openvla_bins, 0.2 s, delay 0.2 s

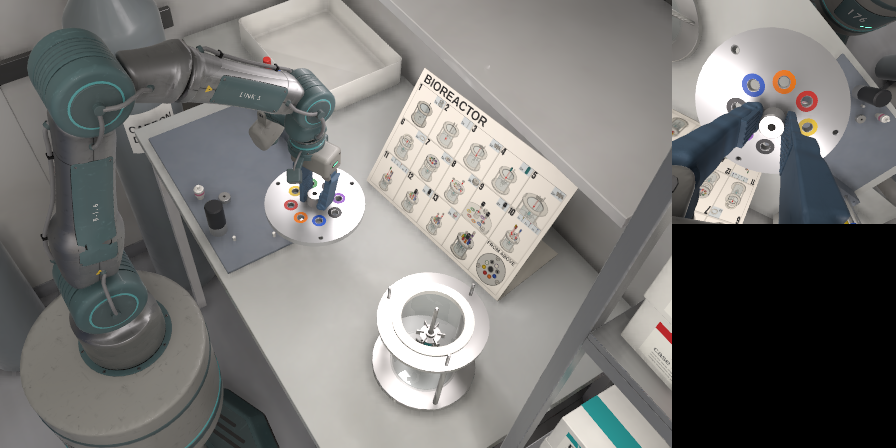R -53 -58 1315, -1 60 80, -83 -45 33, 27. Base. Camera 1223, 0 -60 -80

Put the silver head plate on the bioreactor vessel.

153 142 103 128 126 127 50 128 128 128
